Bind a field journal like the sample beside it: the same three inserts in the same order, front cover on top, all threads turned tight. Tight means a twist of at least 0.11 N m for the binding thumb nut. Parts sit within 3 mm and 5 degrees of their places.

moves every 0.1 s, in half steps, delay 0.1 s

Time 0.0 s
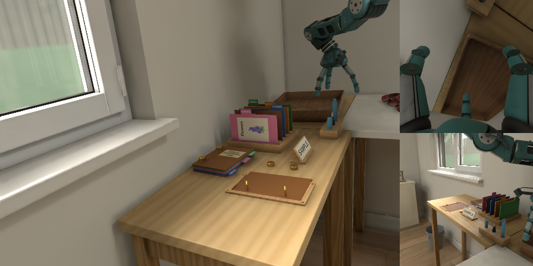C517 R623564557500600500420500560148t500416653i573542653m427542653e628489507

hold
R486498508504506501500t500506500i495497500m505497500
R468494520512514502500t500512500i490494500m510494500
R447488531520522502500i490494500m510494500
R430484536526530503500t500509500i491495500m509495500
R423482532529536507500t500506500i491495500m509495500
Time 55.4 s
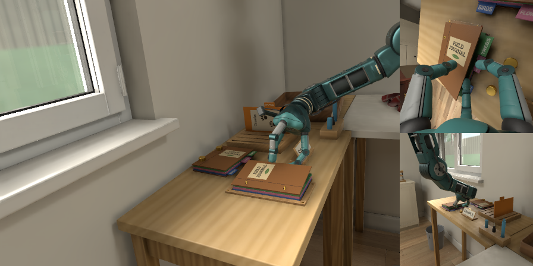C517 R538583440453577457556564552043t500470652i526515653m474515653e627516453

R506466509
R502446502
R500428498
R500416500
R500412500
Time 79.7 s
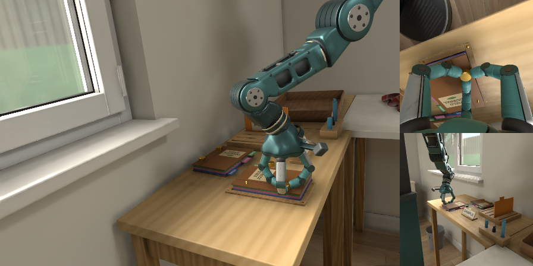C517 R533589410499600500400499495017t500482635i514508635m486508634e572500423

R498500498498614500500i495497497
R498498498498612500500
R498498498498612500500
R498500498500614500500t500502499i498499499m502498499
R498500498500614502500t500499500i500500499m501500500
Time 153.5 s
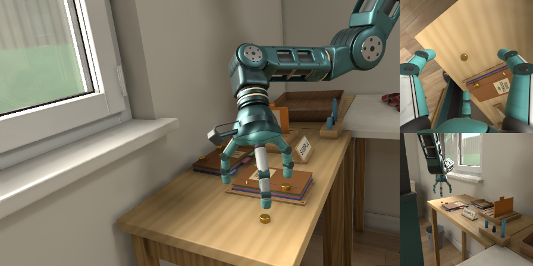C517 R517573391500600500502500600127t500428652i563536653m438536652e581516426

R505538497500484500500t500505500i490494500m511494500
R502542498500492500500t500505500i490494500m511494500
R500536500t500506500i490494500m511494500
R500522500t500508500i490494500m511494500
R500510500t500508500i490494500m511494499
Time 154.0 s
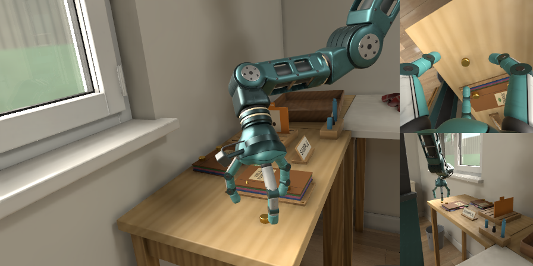C517 R517583390500600500492500600098t500437653i548528653m453527652e579515425

Rt500509500i490494497m510494495
Rt500509500i490494492m510494490
Rt500509500i490494488m511494485
Rt500510498i489494487m510494489
Rt500512493i490494491m509495494
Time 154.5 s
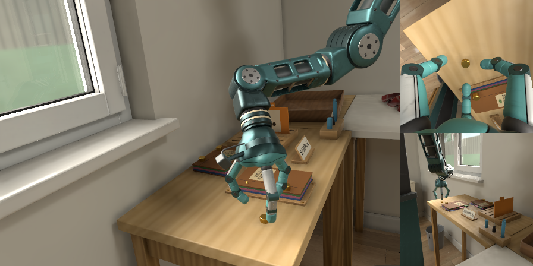C517 R517583390500600500492500600063t500451653i532518643m471517640e579515425

Rt500512489i491495495m503498498
Rt500512486i498499498m504498499
Rt500511490i497498499
Rt500509495i498499500
Rt500507498
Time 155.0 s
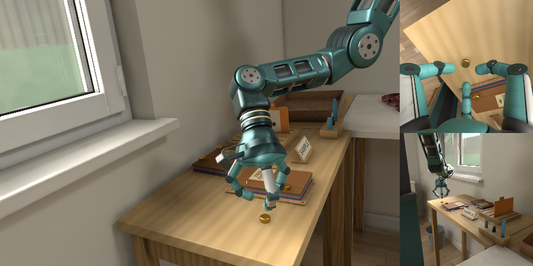C517 R517583390500600500492500600039t500470637i523513636m477513636e579515425

Rt500497503i495497498m505497498
Rt500493502i499500500m501500500
Rt500500499
Rt500505498i502501501
hold
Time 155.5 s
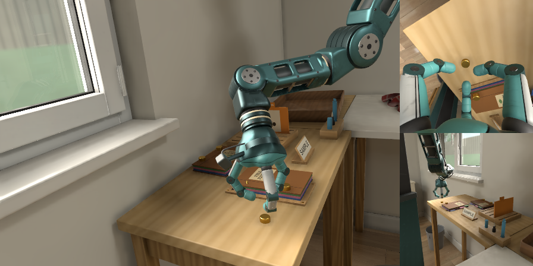C517 R517583390500600500492500600035t500470638i521512636m479512636e579515425

hold
hold
R500518500500498498500t500501500
R500536498
R500542498
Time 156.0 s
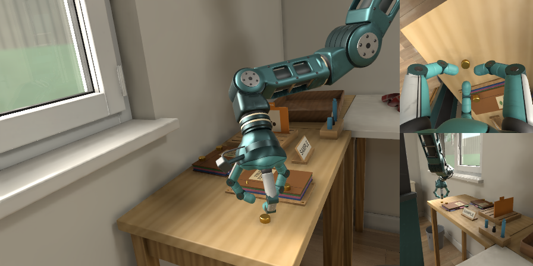C517 R518586390501600500492500600033t500475637i521512636m479512636e578514425

R500536498
R498530500
R498526500498500502500
R500516500
hold
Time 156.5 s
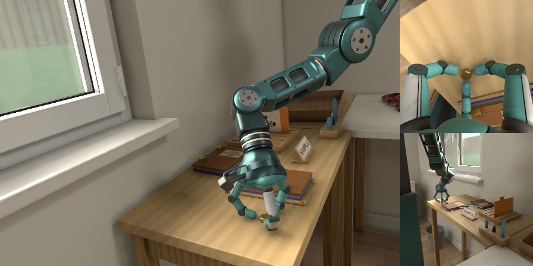C517 R517595390501600500491500600032t500475637i521512636m479512636e574511424

hold
Rt500503500i498499500m502499500
Rt500505500i496498500m504498500
hold
Rt500504500i496498500m504498500
Rt500503500i496498500m504498500
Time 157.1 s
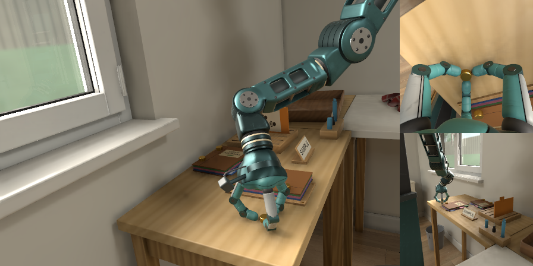C517 R517595389500600499491501600024t500480637i518510636m482510636e574511424

Rt500503500i496498500m504498500
Rt500504500i496498500m504498500
Rt500500499i499500499m501500499
Rt500502498i496498497m504498497
Rt500505496i492495494m508495494
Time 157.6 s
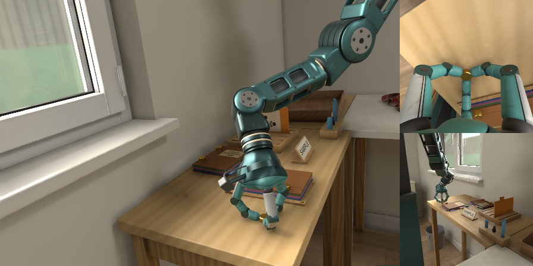C517 R517595389500600499491501600019t500482637i515509637m484509637e574511424

Rt500507495i490494493m510494493
hold
hold
R500476500
R500454502
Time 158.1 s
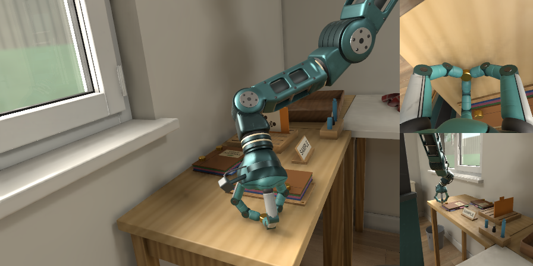C517 R517594390500600499491501600017t500483635i514508635m485508636e574511424

R500440510502498500500
R498440522502492500500
R495456550500482500500
R490474575500472500500
R486486595500466498500
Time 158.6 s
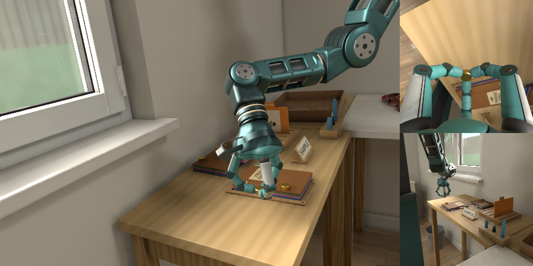C517 R517581397500600500482500598016t500483635i514508635m485508636e578514427

R485492601500464498500
R487494593500466500500
R489496581502470500500
R494508554502480498500
R497518526502490498500
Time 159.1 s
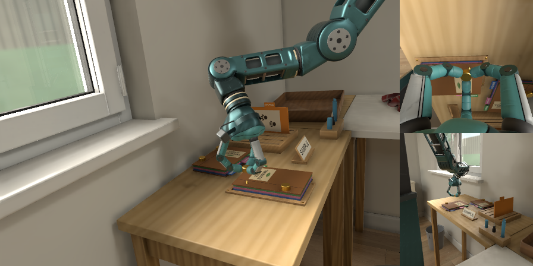C517 R513579421500600500454500589016t500483635i514508635m485508636e571510437

R499514508
hold
R500500500500500500500
hold
R500502500
R500516500
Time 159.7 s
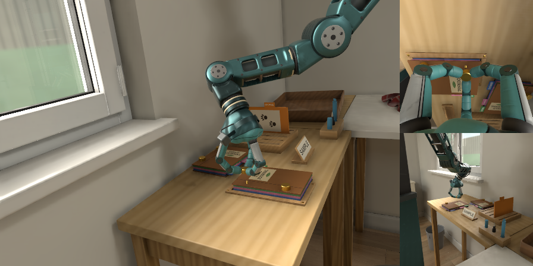C517 R513582423500600500452500588016t500483635i514508635m485508636e568508438

R500528500
R500528500
R500520498498500502500
R500516498
R500514500
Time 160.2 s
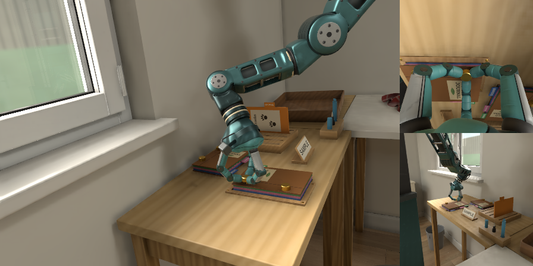C517 R513588423500600499452500588016t500483635i514508635m485508636e566506438

hold
Rt500505498
hold
hold
R498500500
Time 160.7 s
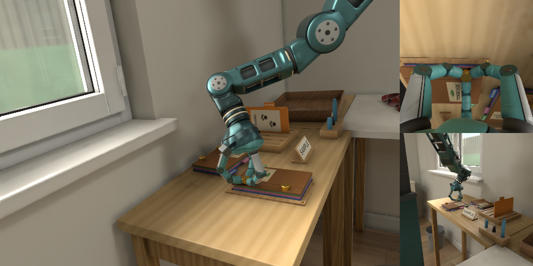C517 R513588423500600499452500588016t500483635i514508635m486508634e565505438

hold
hold
R500502500
R500500500
Rm508495496
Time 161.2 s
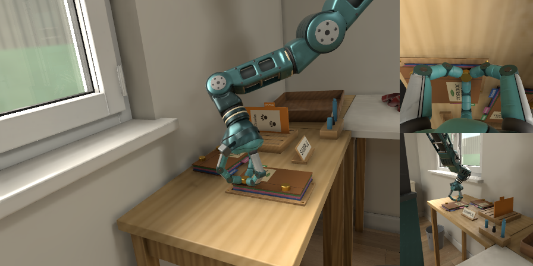C517 R513588422500600499452501588016t500483635i514508635m486508634e565505438

hold
hold
hold
R500500500
hold
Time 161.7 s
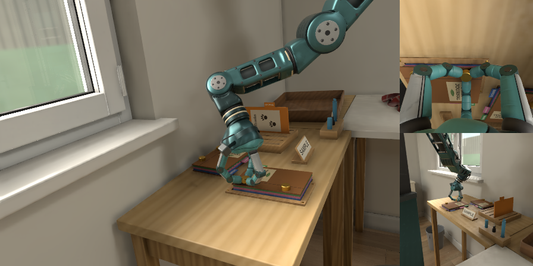C517 R513588422500600499452501588016t500483636i514508635m486508635e565505438

hold
hold
R500504502500546500500i493495495m507495496
R502508502502594500500t500503498i494496496m505496497
R506508503500614500500t500502499i495496497m504496498
R506506501498614500500i496496497m503497498
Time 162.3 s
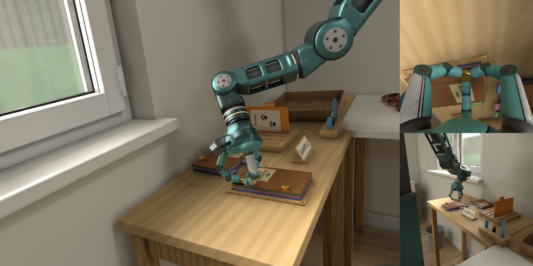C517 R512588423500600500482500598016t500483635i514508635m486508635e573512439

R504506499498614500500i496496497m503497499
R504506499500612500500t500502499i497497498m502498499
R502506498500610500500t500501500i499499500m501499500
R502504498500602500500t500499500i500500501m500500501
R502504498500542502500i501500500m499500500
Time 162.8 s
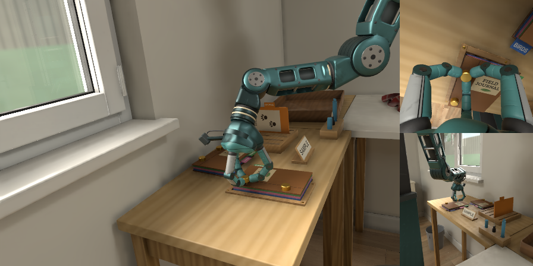C517 R513588423500600500575500566017t500482635i514508635m486508635e591522437

R500504498500464502500t500498500i501501500m498501500
R500502500500414500500t500498499i502501499
R496500499500394500500t500498500m498501500
R498500500500388500500
R498498500500386502500
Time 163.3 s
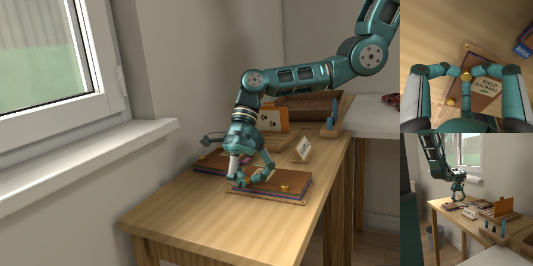C517 R513589423500600500553500585023t500480635i517510635m483510635e588520438

R498498500500386502500t500504501i498499501m503499501
R498498500500386500500t500503499i497498499m503498499
R500498500500428498500t500507496i491495495m509495495
R500498500500514498500t500507495i490494493m510494492
R500500500500584500500t500505498i494497496m508496495
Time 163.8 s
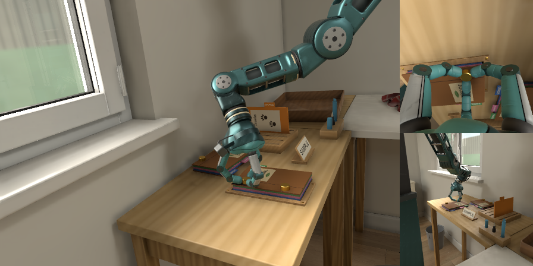C517 R513589423500600500463500593019t500482635i515509635m484509636e569509439

R502498500500612500500t500502499i497498498m505497496
R502498500500614500500t500503499i496498498m506496496
R500500498500614500500t500503498i495497497
R498500498500612502500t500502499i497498498m504498498
R498498500500606502500t500501500i499500500m501500500
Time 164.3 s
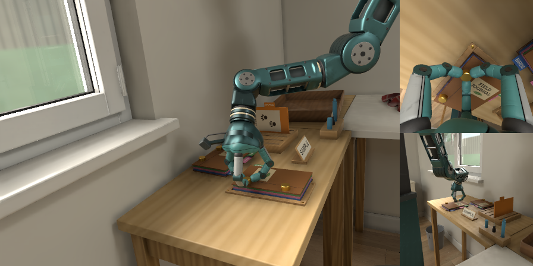C517 R514589423501600500551500586017t500483635i514508635m485509635e587520438

R500498500500582502500t500499500i501500500m499500500
R500500498500510502500t500498500i501501500m499501500
R500500498502440500500t500497499i502501499m498501499
R500502500502402500500t500498500
R498500500500390500500m499500500
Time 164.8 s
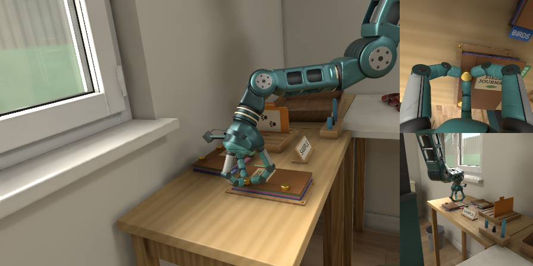C517 R514588423500600500576500565021t500481635i516509635m483510636e592522437

R498500502500388500500t500499501i501501501
R498498502500386500500t500501501i501500502m500500501
R500500500500386500500t500503501i498499502m503498501
R498498498498392500500t500502499i498499499m502499499
R500498498498462498500t500506497i492496495m508495495
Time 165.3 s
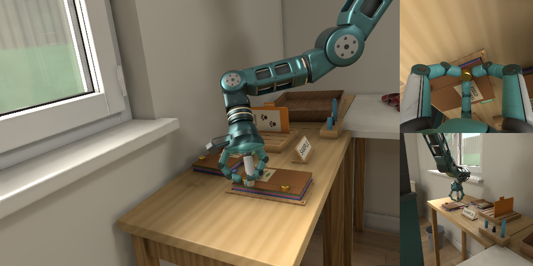C517 R513589423499600500484500599023t500481636i517510636m482510636e574513439

R498498500500550498500t500508495i490494492m511494492
R502500502500602500500t500505498i494497497m508496495
R502498500500614502500
R502500500500614500500t500505498m508496496
R500500498500614500500t500504498m507496496
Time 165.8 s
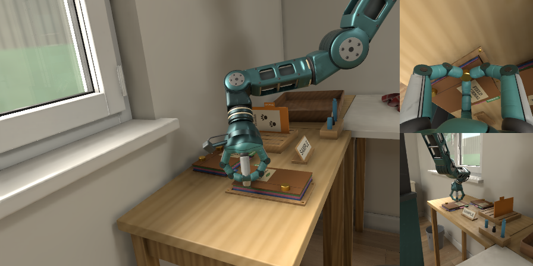C517 R513589423500600500520500598017t500483635i514508634m485509635e581517439

R500500498500608500500t500502499i498499499m503498499
R500500498500602502500t500499500i500500499m500500499
R498500498t500498500i501501500m499501500
R498500500502478502500t500498500i502501500m498501499
R500502500502420500500t500498500
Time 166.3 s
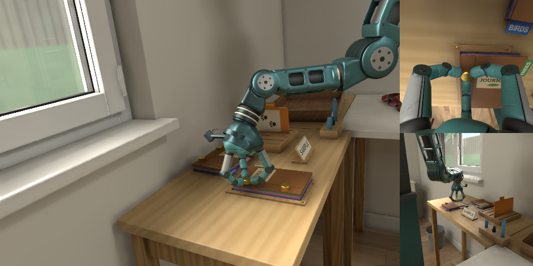C517 R513588423500600499588501548019t500482635i515509635m484509636e594523436

R498502502500396500500
R498500500500388500500
R498498500500386500500t500499500i501500500
R500500500500386500500t500503501i499499502m502499501
R498500500500386500500m503498501
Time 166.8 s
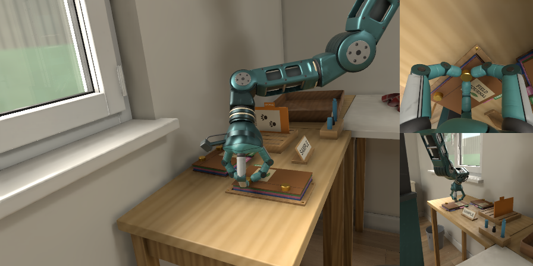C517 R513589423500600500518500598022t500480635i516509635m482510635e581517439

R500498500498414500500t500500501i501501501m499500501
R500498500498498500500t500502498i497498498m503498498
R500500502500574500500t500504496i494496495m507496495
R502500502500608500500
R500498500500614500500t500505497i494496496m507496495
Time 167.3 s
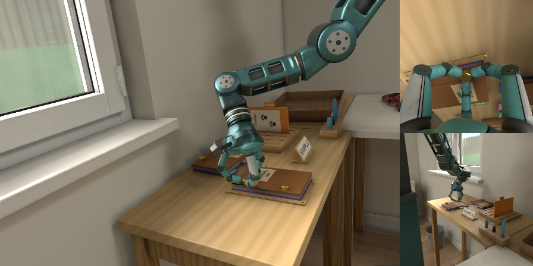C517 R513589423500600500486500599018t500483635i514508635m484509635e574513439

R500498498500614500500m506496496
R500498498500612500500t500503499i496498498m504498498
R500498498500606500500t500501500i499500500m501499500
R500498498500596502500t500499500i501500500m499500500
R498498498500564502500t500498500i501501500m499501500
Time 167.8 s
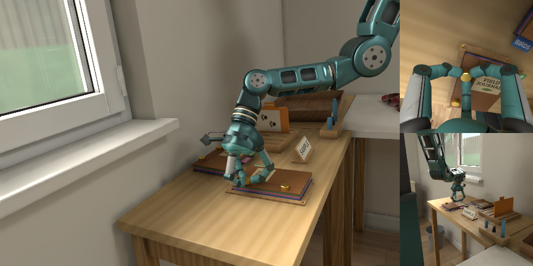C517 R513589423501600500577500563017t500483635i514508635m484509636e592522437

Rt500497499i502501499m498501499
hold
hold
hold
hold
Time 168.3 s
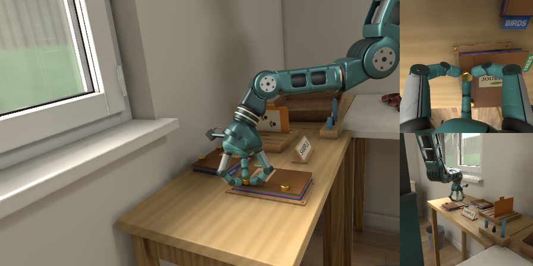C517 R513589423500600499592501539023t500480635i517510635m482510635e595523435

R504500501
R504502501
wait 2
Rt500499501i501501501m500500501
Rm499500501
R500498500500482500500
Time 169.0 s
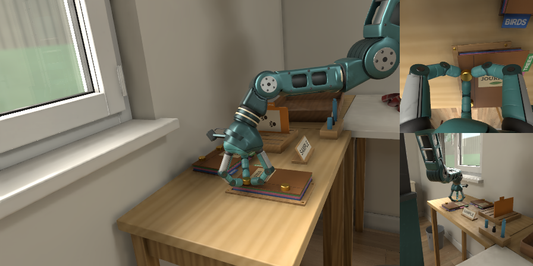C517 R514589423500600499592500540024t500480635i517510635m482510635e595523435

R502498502500446500500t500499501i501501501
R500500502500414500500
R498500500500396500500
R498498500500388502500
R498500502500386502500
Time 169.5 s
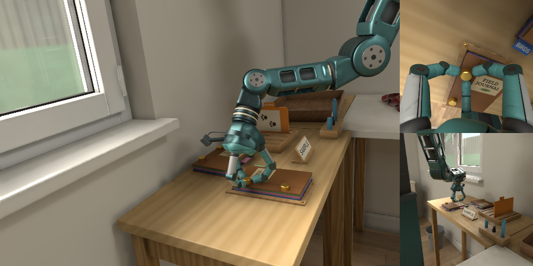C517 R514589423500600500557500582026t500478636i518511636m482511636e589521438

R498500502500388500500t500504500i498499501m502499501
R498498500500388500500t500502499i498499499m502499499
R500498498500406500500t500506497i493496496m507496496
R500500498500486500500t500499500i499500500m501500500
R500500500500568498500t500504498i495497497m505497497
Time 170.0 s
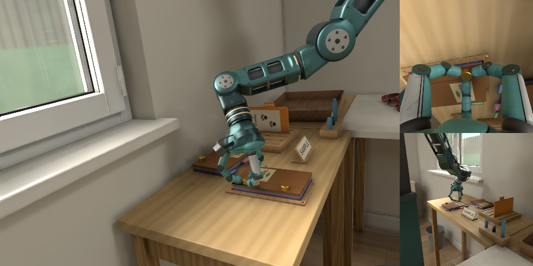C517 R514589423499600500463500593020t500481635i516509635m484509635e570509439

R502498502500608500500t500507497i491495495m510494494
R502498500500616500500t500510494i488493491m513493491
R500500498498616500500t500508495i490494493m511494493
R498500498500612502500t500505497i493496496m507496496
R500498500500608502500t500501499i498499499m502499499
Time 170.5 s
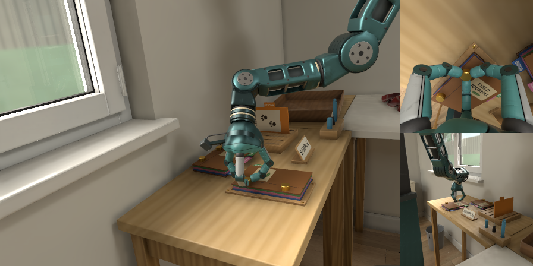C517 R514589423501600500545500589017t500483635i514508635m486508635e586520438

R500498500500596502500t500499500i501500500m499500500
R498500498500534502500t500498500i501501500m499501500
R500500498500458502500t500498500i502501500m498501500
R500500500500410500500
R498500502500392500500
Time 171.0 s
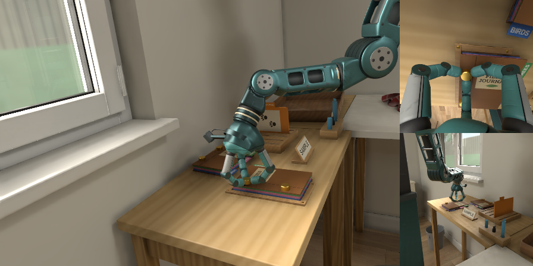C517 R514589423500600500580500561021t500481636i516509635m484509635e593523436

R498500500500386500500
R498500500500386500500
R498498500500386500500t500500501i501500501m499500501
R498498500500388500500t500503499i497498499m503498499
R500498498498438500500t500502501i499500501m501500501
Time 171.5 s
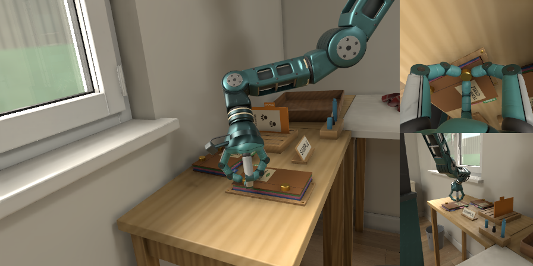C517 R514589423500600500490500599023t500480636i517510635m483510635e576514439

R500500500498526500500t500503499i498499499m503499499
R502500502500588500500t500505497i494496496m507496495
R502500500500612500500t500506496i492495495m509495494
R502498498500614500500t500506496i492495495
R500498498500614500500t500507497i491495495m508495496
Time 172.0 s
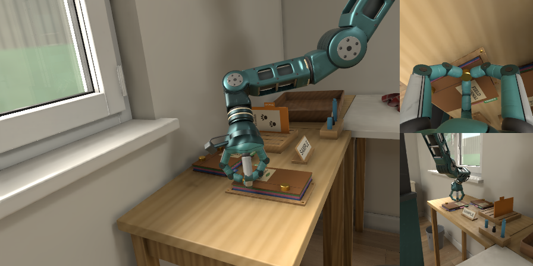C517 R514589423500600500513500599017t500483635i515508635m486508635e580517439

R498498498500610502500t500503499i495497498m504498498
R498498500500604502500t500499500i500500499m500500499
R500498498500576502500i501501500m499500500
R500500498500502502500t500498499i502501499m499501499
R500500500500436500500t500498499m498501499
